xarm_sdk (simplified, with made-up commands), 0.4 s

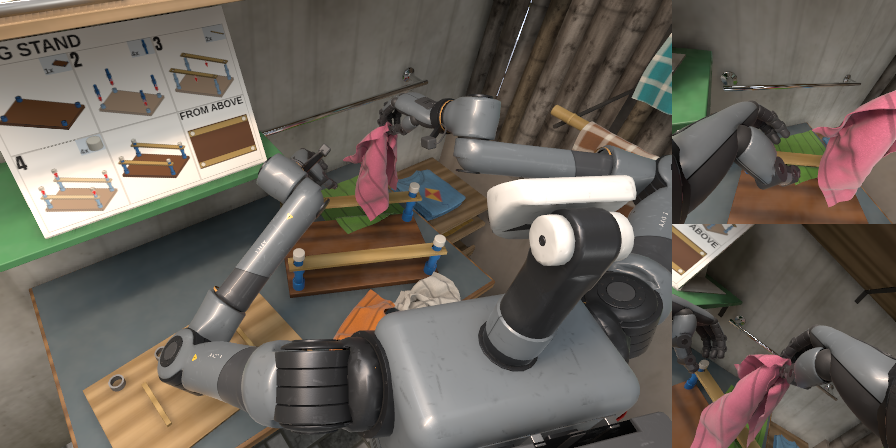R 599 -52 1196, 40 17 -90, 83 36 43, 0, tips 16 55 119, 25 67 124, 6 69 123, -14 66 121. L 610 86 1082, 17 -70 -69, -97 -25 1, 45, tips 17 -16 123, 26 -77 125, 6 -78 124, -15 -78 121. Base. Camera -156 283 1730, 67 -20 -71, -23 -97 7
right.set_servo_cartesian([598.5, -51.8, 1196.1, 154.4, 0.1, 113.2])
right.set_gripper_position(0)
right.move_thumb(16.4, 55.2, 119.4)
right.move_index(25.4, 67.1, 123.7)
right.move_middle(5.6, 69.1, 123.5)
right.move_ring(-14.2, 65.5, 120.6)
left.set_servo_cartesian([610.1, 85.6, 1082.1, 179.5, -46.0, -75.4])
left.set_gripper_position(402)
left.move_thumb(17.0, -15.6, 123.0)
left.move_index(26.3, -77.1, 124.5)
left.move_middle(5.6, -77.8, 124.0)
left.move_ring(-15.4, -77.8, 120.9)
base.move(0.0, 0.0, 0.0)

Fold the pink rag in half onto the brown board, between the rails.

right.set_servo_cartesian([600.2, -50.0, 1195.4, 154.5, 0.1, 113.3])
right.move_thumb(20.7, 71.8, 110.1)
right.move_index(24.4, 54.1, 119.6)
right.move_middle(5.6, 63.3, 121.6)
right.move_ring(-14.3, 65.5, 120.7)
left.set_servo_cartesian([635.3, 47.2, 1098.0, 179.9, -45.2, -76.9])
left.set_gripper_position(400)
left.move_thumb(16.9, -15.7, 123.0)
left.move_index(26.3, -77.6, 124.5)
left.move_middle(5.6, -78.6, 124.0)
left.move_ring(-15.4, -78.1, 120.9)
base.move(0.6, 0.0, 0.1)
